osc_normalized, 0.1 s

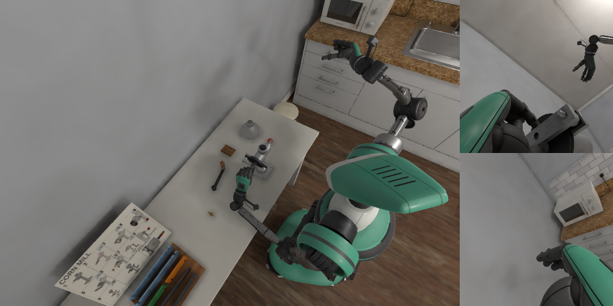R 405 -442 625, 96 6 -27, 6 -100 -2, 96, tips 15 -12 123, 21 106 124, 4 106 125, -13 107 122, -28 104 102. L 476 12 198, 20 -98 4, -3 -5 -100, 8, tips 15 -32 124, 15 -64 125, 7 -45 62, -10 -43 56, -22 -42 51. Base. Camera 157 447 1257, 38 -35 -86, -78 -62 -9

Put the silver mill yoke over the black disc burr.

[0.000, 0.000, 0.000, 0.000, 0.000, 0.000, -1.00, 0.000, 0.000, 0.000, 0.000, 0.000, 0.000, 0.000, 0.000, 0.000, 0.000, 0.000, 0.000, 0.000, 0.000, 0.000, 0.000, 0.000, -0.003, 0.000, 0.000, 0.000, 1.00, -0.020, 0.097, 0.047, -0.018, -0.091, 0.044, 0.000, 0.000, 0.000, 0.000, 0.000, 0.000, 0.000, 0.000, 0.000, 0.000, 0.000, 0.000]
